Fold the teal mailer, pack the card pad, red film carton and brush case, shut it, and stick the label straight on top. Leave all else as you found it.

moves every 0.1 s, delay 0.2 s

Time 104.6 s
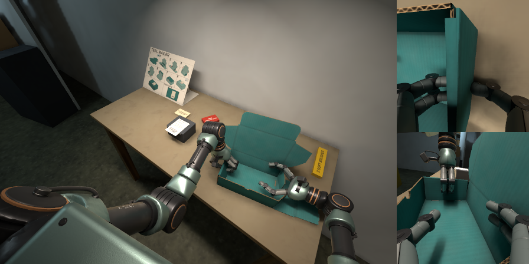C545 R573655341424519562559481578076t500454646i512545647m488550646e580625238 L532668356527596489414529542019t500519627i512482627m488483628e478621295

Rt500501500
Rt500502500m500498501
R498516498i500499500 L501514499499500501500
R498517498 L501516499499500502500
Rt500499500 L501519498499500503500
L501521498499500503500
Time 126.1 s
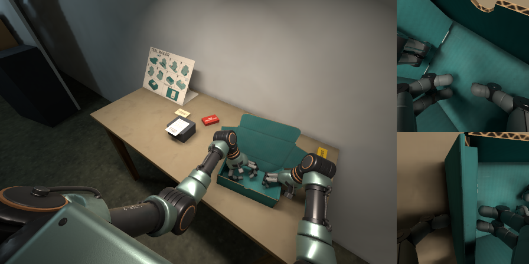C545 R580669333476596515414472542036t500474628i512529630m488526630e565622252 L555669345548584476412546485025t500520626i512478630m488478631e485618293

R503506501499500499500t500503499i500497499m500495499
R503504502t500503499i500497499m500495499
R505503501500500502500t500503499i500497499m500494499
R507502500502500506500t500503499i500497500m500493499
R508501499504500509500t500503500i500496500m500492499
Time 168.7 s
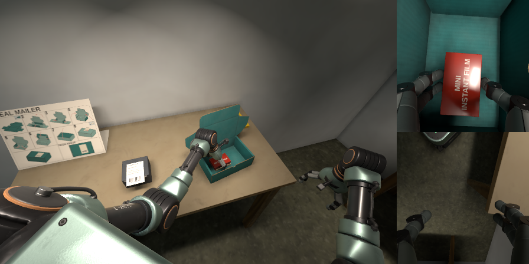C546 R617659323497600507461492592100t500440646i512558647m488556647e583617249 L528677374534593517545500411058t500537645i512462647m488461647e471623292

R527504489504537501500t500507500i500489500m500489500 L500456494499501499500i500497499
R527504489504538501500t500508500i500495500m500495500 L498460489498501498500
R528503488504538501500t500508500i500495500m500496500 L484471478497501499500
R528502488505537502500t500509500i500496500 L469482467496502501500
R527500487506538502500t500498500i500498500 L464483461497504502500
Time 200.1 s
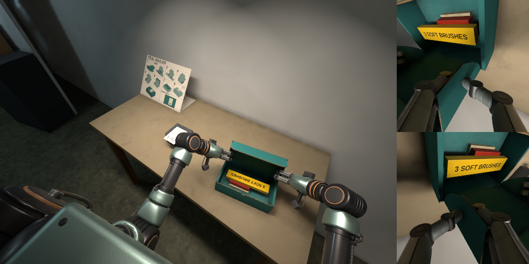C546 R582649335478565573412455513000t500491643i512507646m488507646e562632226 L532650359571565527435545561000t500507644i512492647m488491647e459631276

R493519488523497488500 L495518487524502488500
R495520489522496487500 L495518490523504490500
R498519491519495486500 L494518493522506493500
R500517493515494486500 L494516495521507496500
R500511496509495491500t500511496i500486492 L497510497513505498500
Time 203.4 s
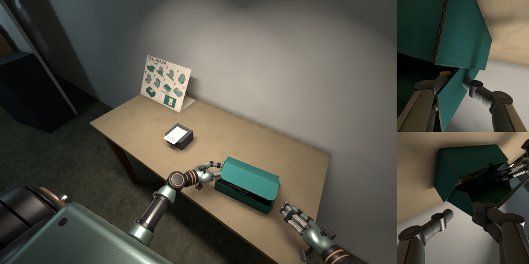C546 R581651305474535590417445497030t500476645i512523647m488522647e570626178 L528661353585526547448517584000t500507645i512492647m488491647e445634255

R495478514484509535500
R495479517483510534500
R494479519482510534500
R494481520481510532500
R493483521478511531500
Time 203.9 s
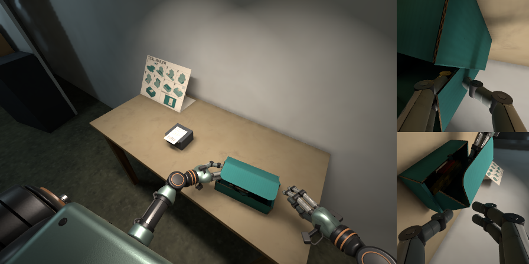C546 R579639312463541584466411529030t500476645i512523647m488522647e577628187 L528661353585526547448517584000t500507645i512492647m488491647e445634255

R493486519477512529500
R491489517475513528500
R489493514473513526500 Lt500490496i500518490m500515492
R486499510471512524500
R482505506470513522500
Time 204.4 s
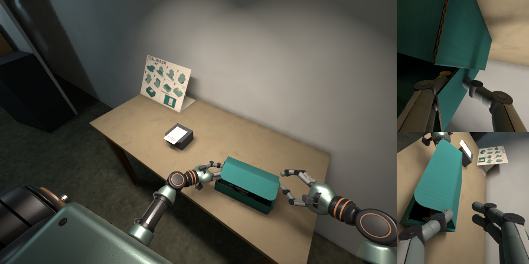C546 R575633322455552573523428565030t500476645i512523647m488523647e575632208 L528661353585526547448518584000t500507645i512492647m488491647e445634255

R478511500469513520500
R479512496473511516500
R487507496484506508500
hold
hold
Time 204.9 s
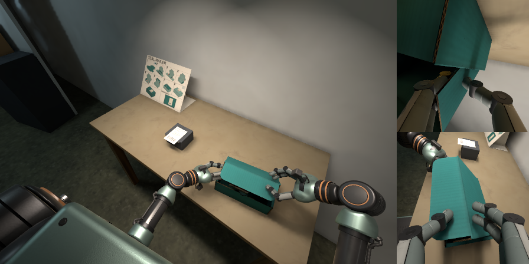C546 R566637323448568552555480581030t500476645i512523647m488523647e566631226 L528661353585526547448518584000t500507645i512492647m488491647e445634255

hold
Rt500493500i500507500m500507500 Lt500494498i500511495m500509496
Rt500487500i500513500m500513500 Lt500499499i500502499m500502499
Lt500501500i500499500m500499500
Lt500503500i500498500m500498500
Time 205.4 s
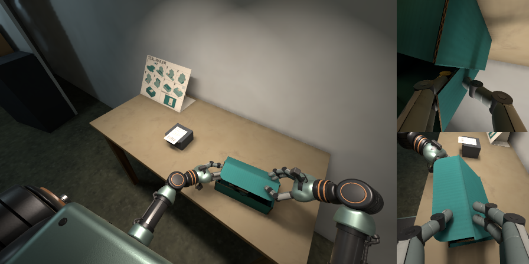C546 R565637322448568551556482581036t500473645i512526647m488525647e565631228 L528661353585526547449518584000t500507645i512492647m488491647e445634255

Rm500504500 Lt500504500i500497499m500497499
Lt500507500i500494499m500494499
Lt500511500i500492499m500493499
Lt500508501i500494500
Lm500497500
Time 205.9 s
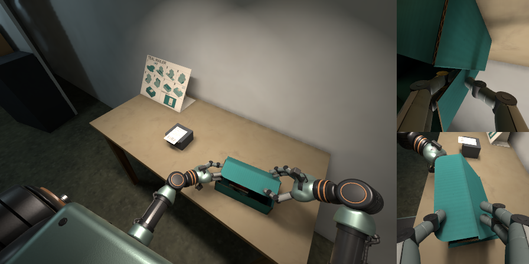C546 R565637322448568551556482581055t500463645i512535647m488536647e565631227 L528661353585526546449518584009t500513645i512487646m488486647e445634255

hold
R499501499498500501500 L498499495
R498506498495500503500 L492500485
R497508498493501503500 L487500477
L484500473
R498501498 L480499476
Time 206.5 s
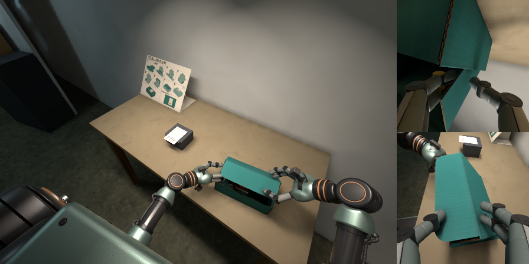C546 R565638322447569549556485582055t500463645i512536647m488536647e565631228 L527661350585526546449518584020t500519646i512482646m488482647e443633252

Rm500498500 L471497484
L468495493495500499500
L476494500483502497500
Rm500496499 L487494505473503495500
L491495508466502495500
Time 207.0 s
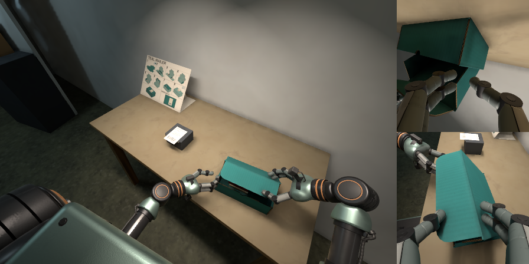C546 R565640322446570547557489582057t500463645i512536647m488538647e564631229 L515661341585527545449520584020t500519646i512482646m488482647e429630245

R500500499 L492495509461501497500
Rm500496500 L492494509457501499500
L493494510454499502500
L494495510453497505500
L496495510453496508500
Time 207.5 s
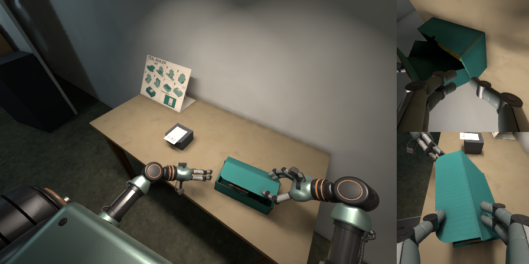C546 R565640322446570547557489582056t500463645i512536647m488537646e565631229 L509658344588542520454569556020t500519646i512482646m488482647e419628263

L498495509454495511500
L500495508455494514500
L502496508458494516500
L503498507465496516500
L504499506479501512500
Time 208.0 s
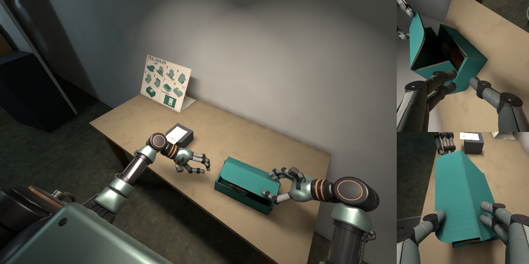C546 R565640322446570547557489582056t500463645i512536647m488536646e565631229 L507657349580558483440578484020t500519646i512482646m488482647e428626286

L504502506502512501500
L506505505520520490500
L507507504527524485500
Rt500501501 L509509503527523485500
L510511501526522486500
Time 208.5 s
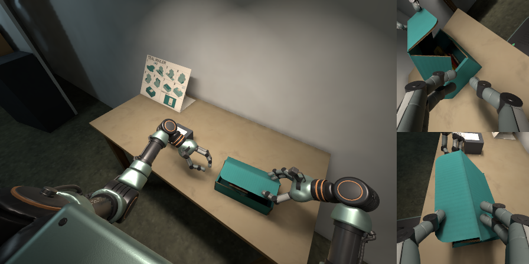C546 R565640321446570547557489582056t500463645i512536647m488536646e564631228 L509658352570561463430568478020t500519646i512482646m488482647e441623299

Rm500498501 L513511496520516489500
L518510492511508495500
Rt500500499 L518508489
Rm500499500 L511503493
L503500497500500500500
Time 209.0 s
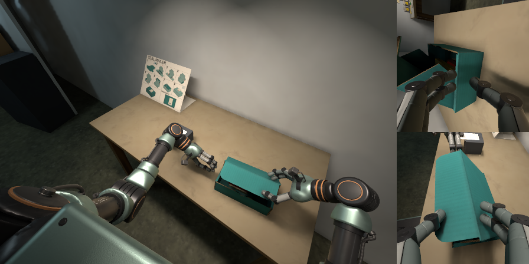C546 R565640321446570547557489582055t500463646i512536647m488535647e564631228 L515664352571560463447580527020t500519646i512482646m488482647e447623299

hold
hold
R499499499501501500500 L502503498500501500500
L504507497500502500500
R499499499501501500500m500499499 L503508498
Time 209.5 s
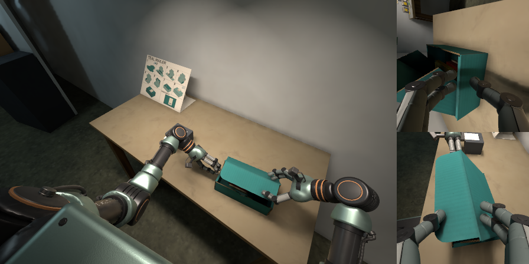C546 R565640322446570547557489582056t500463645i512536647m488536647e564631228 L518665351571560463447580528020t500519646i512482646m488482647e449624297

L501508499
L499509499
L499509499
L499511498
R501500500502500499500m500499500 L500513498i500505500m500505499
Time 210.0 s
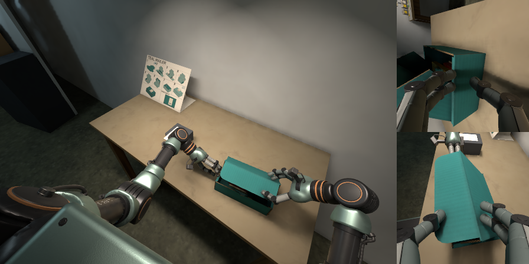C546 R564640322447570548558488581056t500463645i512536647m488536646e564631228 L519669351570560462448580529022t500519646i512480647m488480647e451623299

R500505499509499494500m500499500 L501512497i500508500m500508499
R500511499516498490500 Li500511499m500511498
R500514500516497490500 Li500513499m500513498
R501514502512496492500m500500501 Li500515498m500515497
R502513504506496495500t500500501 Li500516497m500516497
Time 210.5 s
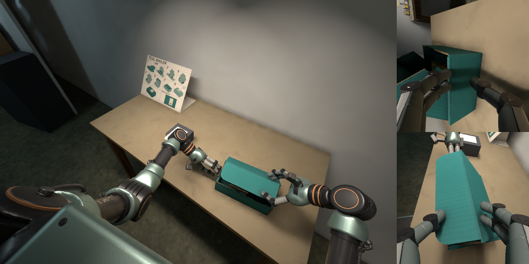C546 R565642322452567556555474579056t500463645i512536647m488536646e561632223 L519670352572558461449581529029t500520646i512473648m488473648e452623300

R504513506503496497500 Li500517497m500517496
R505512507500497498500m500499500 Li500518496m500518495
R505511508498497499500 Li500519496m500518495
R505510510496497500500t500501500 Li500519496m500519495
R505510510495498501500 Li500520495m500519494
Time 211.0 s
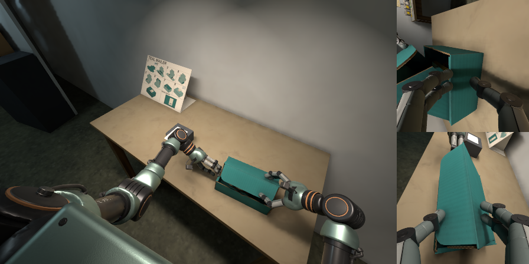C546 R565648325453565560547460579057t500462646i512536647m488537647e560633221 L520670352572558461450582529026t500520646i512476648m488476648e452622301

R504507507m500498499 Li500520495m500520494
Li500521494m500520493
Li500521494m500521493
Rt500502500 Li500521494
R502502501500500500500t500503499 Li500522494m500521493
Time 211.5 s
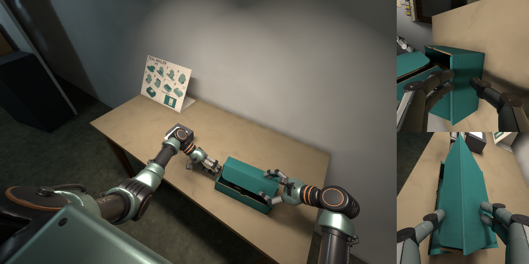C546 R566652328451567556544464582057t500462646i512536647m488536646e562632227 L520669352572558461450582529024t500520646i512478647m488478648e452622301

R500509498504500498500 Li500522493m500521492
R499516495508500496500m500498500 Li500522493m500522492
R497519493506500497500 Li500523493
R495517494501500499500 Lm500522492
R490510497493500503500t500503500m500496500 Li500523492m500522491
R485503499486500507500i500498500m500497500
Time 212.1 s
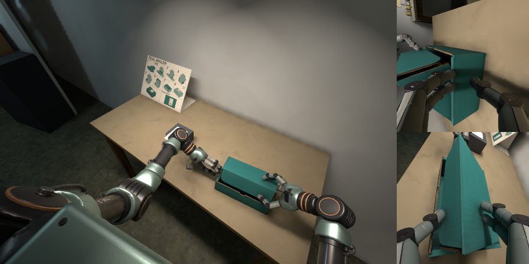C546 R565656326453565561543456579058t500462645i512536647m488538646e559633221 L520669352572557461450582529022t500520646i512480647m488480647e453623302

R485501496481500511500t500500501i500501500
R488503491478500512500t500499500m500494500 Li500522492m500521491
R492507490480500511500i500501500m500491500
R495510492484500509500t500499500m500490500 Li500523492m500522491
R497512495488500507500m500490500
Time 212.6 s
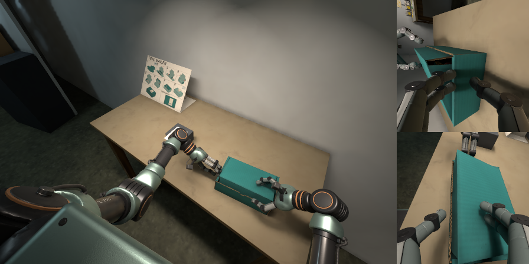C546 R559658322445571545547481586058t500464646i512536647m488542647e557632227 L520669352572557461450582529021t500520646i512481647m488481647e452623301

R498512497491500505500m500491500
R499508499
hold
Rm500496500
Rm500496500 Li500523492
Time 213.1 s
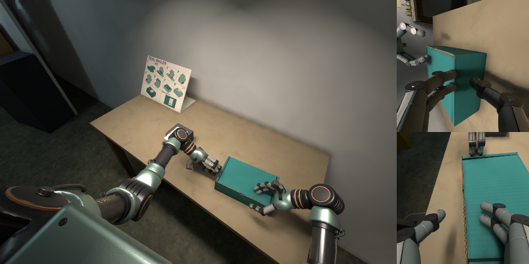C546 R557662320438572532548502588055t500463646i512536647m488534647e560631230 L520669352572557461450582529021t500520646i512481647m488481647e452623301

R500503500m500497500 L498514499t500504500i500519493m500518492
R500498500 L498507499t500505500i500517493m500516492
R501491500 L499498498t500504500
R507482497m500498500 L499492498i500515494m500513494
R512477494500499500500m500502500 L496488500i500510496m500509496
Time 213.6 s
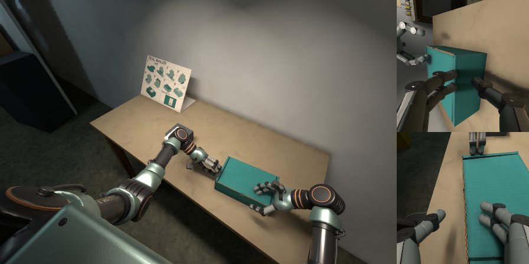C546 R557662319438572531548503588055t500463646i512536647m488533647e560631230 L520668351571558461449581528022t500523646i512483646m488484645e452623301

R511471496501498499500m500504500 L489481503i500498501m500494503
R507466502503497499500 L483476507500498499500i500485505m500485506
R504464508504495498500 L483480515499492494500i500483505m500484506
R503465511504495498500 L486486523497484489500
R501477508503497498500 L487489529495477485500
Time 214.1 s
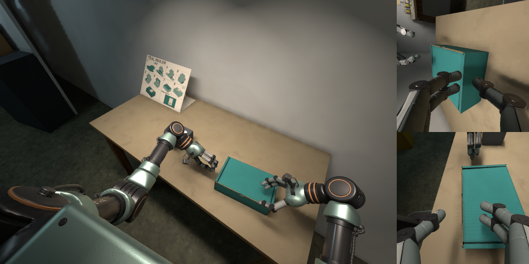C546 R561648318438572531545500589056t500463646i512536647m488535647e565630230 L515659353572559463448581527021t500524646i512487644m488485645e447623299

R500491503 L486490530495475484500i500497501
L490493519497483490500
L496496505m500499500
hold
L501500499
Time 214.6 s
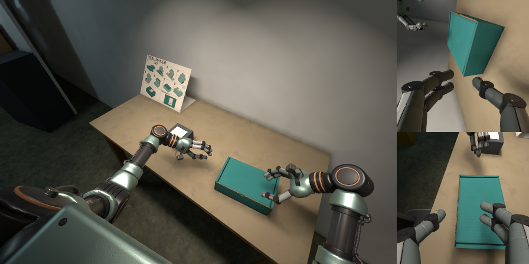C546 R562640321438572531541496591056t500463646i512536647m488536647e567628236 L510654366591540487461592506029t500524646i512477647m488478647e435622297

hold
R500500499 L500500499
R500504498e501505500 L500504498e502505501
R500512498e501513500 L500512498e501513501
R500521499e501520500 L500520498e502519501
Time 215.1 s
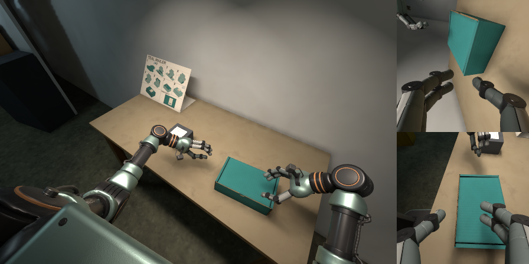C546 R562640321438572531541496591056t500463646i512536647m488536647e567628236 L510655366591540487461592506030t500524646i512477647m488477647e434622297

R500526499e500522500 L500525499e503521501
R500525499e500521499 L500525499e503521502
R500522499e501521500 L500522499e502521501
R500517499e502520502 L500517499e501521501
R500511499e502518503 L500511499e499519501
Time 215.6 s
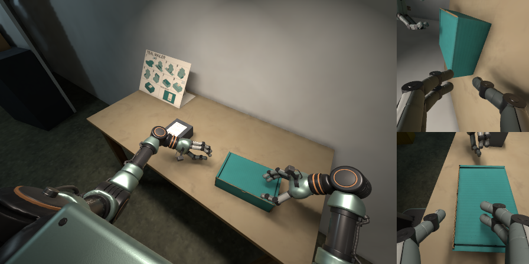C546 R562642320438572531541496591056t500463646i512536647m488536647e566627235 L510656366591540487461592506030t500524646i512477647m488477647e435621297

hold
hold
hold
hold
hold
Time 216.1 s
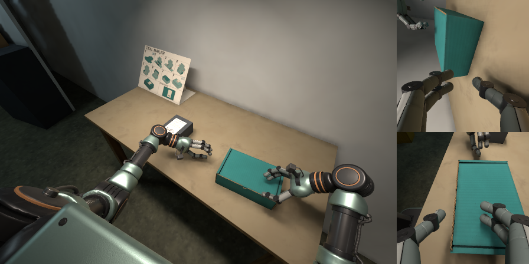C546 R562640321438572531541496591056t500463646i512536647m488536647e567628236 L510654366591540487460592506030t500524646i512477647m488477647e434622297

B500503503
B501514512
B502531525
B502545536
B501552541
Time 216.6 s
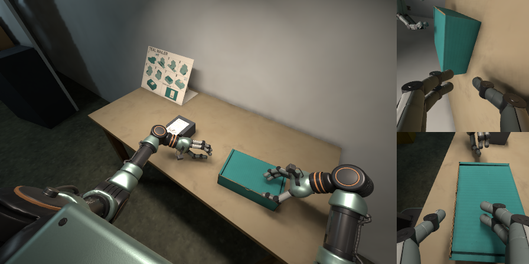C546 R561640321438572531541496591056t500463646i512536647m488536647e566628236 L509654367591541488460591506030t500524646i512477647m488477647e434622298

B501551540
B502541533
B501526522
hold
hold
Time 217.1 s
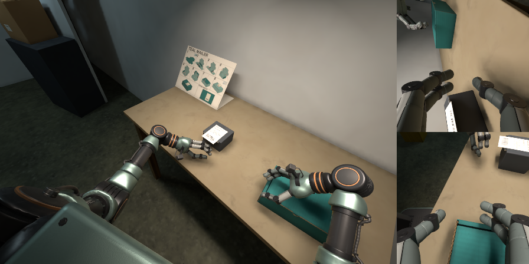C546 R563640320439573531541496591056t500463646i512536647m488536647e571628233 L511655366591539487461592506030t500524646i512477647m488477647e439622295

hold
hold
hold
hold
hold
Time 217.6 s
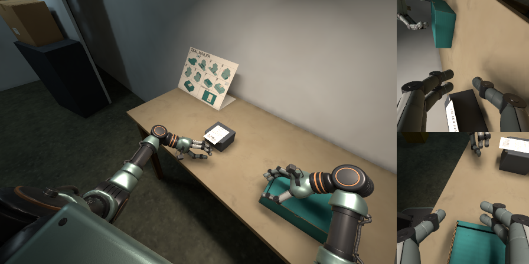C546 R562640321438572531541496591056t500463646i512536647m488536647e566628236 L509654367591540488460592506030t500524646i512477647m488477647e433622298

hold
hold
hold
L495493510498488493500
L488487522496477486500
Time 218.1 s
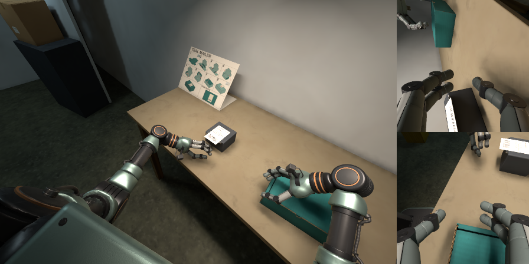C546 R562640321438572531541496591056t500463646i512536647m488536647e566628236 L509654366591540487460592506030t500524646i512477647m488477647e434622297

L480485526494472484500
L479486524493474485500
L486491515495483490500
L495496506
L500499500500498499500
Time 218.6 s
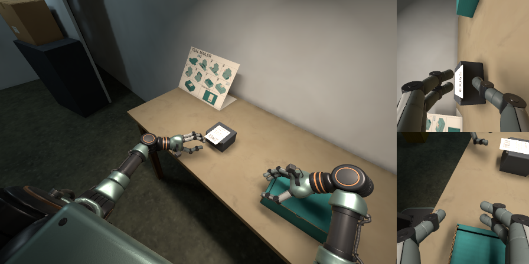C546 R562640321438572531541496591056t500463646i512536647m488536647e567628236 L502648378596519521483598486030t500524646i512477647m488477647e425623291

hold
hold
hold
hold
L501498499
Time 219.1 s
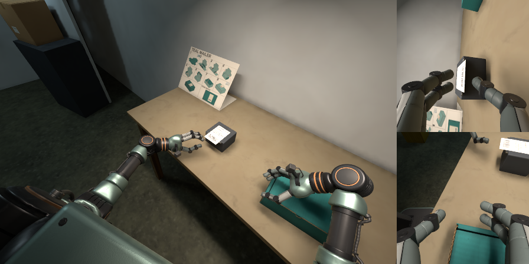C546 R562640321438572531541496591056t500463646i512536647m488536647e567628236 L502648379595518524486598485030t500524646i512477647m488477647e424623289

L502498499
hold
hold
hold
L509504504
L518508509
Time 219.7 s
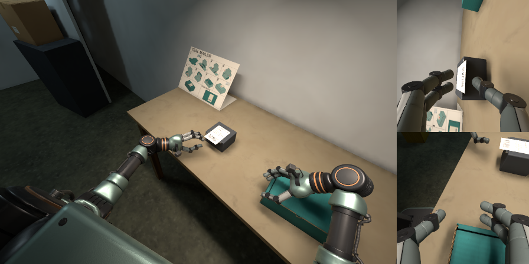C546 R562640321438572531541496591056t500463646i512536647m488536647e567628236 L502648379595518524486598485030t500524646i512477647m488477647e424623289

L522507510
L519504509
L515501507
L512500506
L511499505
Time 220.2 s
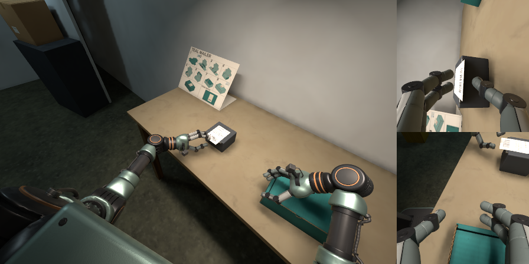C546 R562640321438572531541496591056t500463646i512536647m488536647e566628236 L510651383595517524486598485030t500524646i512477647m488477647e433624293

L511499505
L507499503
hold
hold
hold
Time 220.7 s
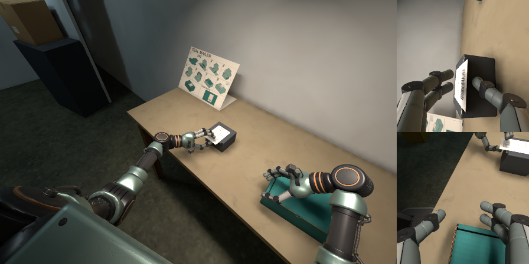C546 R562640321438572531541496591056t500463646i512536647m488536647e567628236 L515651386595518524486598485030t500524646i512477647m488477647e439623297

hold
hold
L499499500
hold
hold
hold
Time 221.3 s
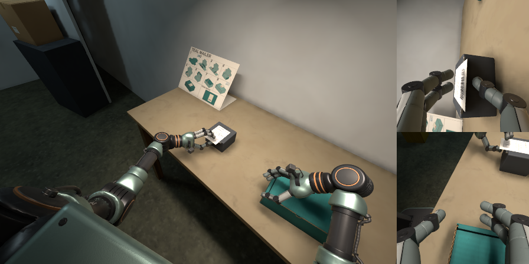C546 R562640321438572531541496591056t500463646i512536647m488536647e567628236 L515651387595518524486598485030t500524646i512477647m488477647e439623297

Rt500509500i500492500m500492500 Lt500494500i500505500m500505500
Rt500512500i500488500m500488500
Rt500512500i500488500m500488500 Li500506500m500505500
Rt500511500i500488500m500488500 Lt500494500i500506500m500506500
Rt500504499i500497499m500497499 Lt500495500i500506500m500505500
Rt500503500i500497500m500497500 Lt500495500i500506500m500505500
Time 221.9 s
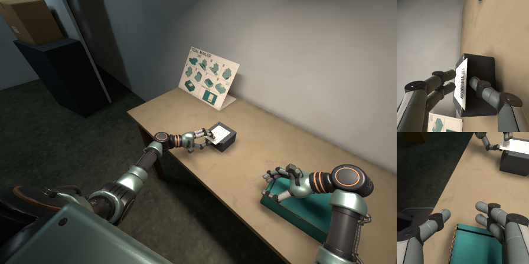C546 R562640321438572531541496591037t500473646i512527647m488526647e567628236 L515651387595518524486598485020t500519646i512482647m488481647e439623297

Rt500503499i500498499m500498499 Lt500494500i500506500m500506500
Rt500508498i500494499m500494499 Lt500495500i500506500m500506500
Rt500501500i500499500m500499500 Lt500495500i500506500m500506500
Rt500505498i500497499m500496499 Lt500494500i500506500m500506500
Rt500498501i500500501m500500501 Lt500499499i500502499m500501499
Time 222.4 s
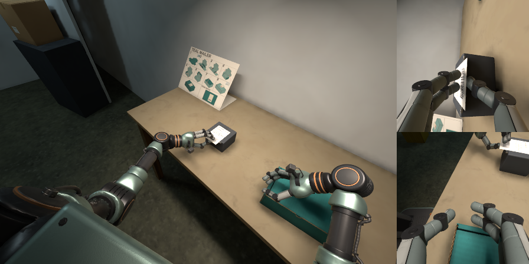C546 R562640321438572531541496591022t500480645i512520646m488520646e567628236 L515651387595518524486598485004t500511646i512490647m488489647e439623297

Rt500502500i500499500m500499500 Lt500495498i500504498m500505498
Rt500504499i500497499m500497499 Lt500490495i500508496m500508496
Rt500498501i500500501m500501501 Lt500487494i500509496m500510496
R508494504501501499500i500501501m500501501 L499498498t500488494
R523486513503502498500m500502501 L497496496t500488494i500510496m500510496
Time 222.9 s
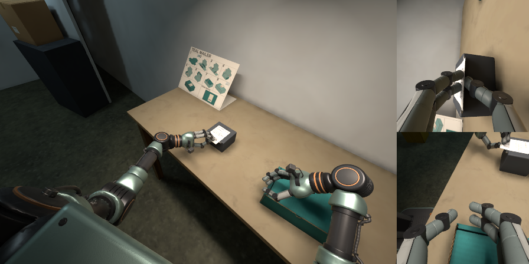C546 R562640321438572531541496591017t500483644i512518646m488517646e567628236 L515651387595518524486598485000t500508645i512494647m488492647e439623297

R535484520504505498500 L495494494
R542489523504510498500 L493492492t500488494
R541496525504514499500 L492488491
R537499530506517498500 L491484490
R534499533507518497500 L491478490
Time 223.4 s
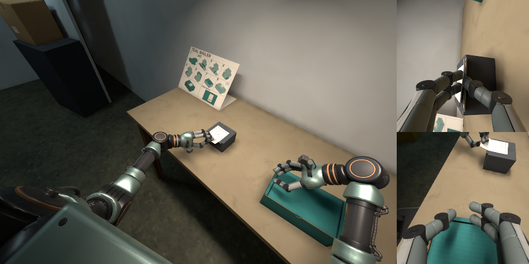C546 R575635329443572539548491587021t500480645i512518647m488518647e577624239 L513649385595518524486598485000t500506645i512494647m488493646e436624295

R532496535508518496500 L492472491
R533495534509517495500 L494467493
R535494533509516495500 L496465494
R538495529507515494500 L498471496
R540497525505514493500 L499486498
